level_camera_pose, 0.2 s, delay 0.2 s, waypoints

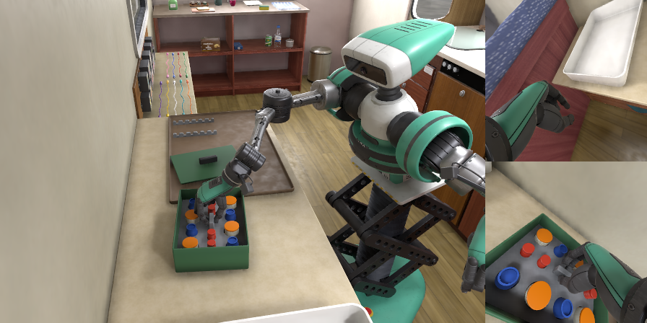R -88 708 804, -3 100 1, -99 -3 -10, 8, tips 16 34 124, 24 58 125, 7 57 125, -10 43 56, -22 42 51. L 424 575 475, 0 100 0, 52 0 86, 4, tips 15 -33 124, 16 -61 125, 6 -43 74, -10 -40 66, -21 -39 60. Base. Camera 779, 0 54 84, 100 0 0
R478677451497600501401497490008t500500500i500500500m500500500r500500500l500500500 L606644369500600500552500586004t500500500i500500500m500500500r500500500l500500500 B500500500

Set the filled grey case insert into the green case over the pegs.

R478678451496600502401496490007t500499500i500501500m500501500l501499500 Lt500499500
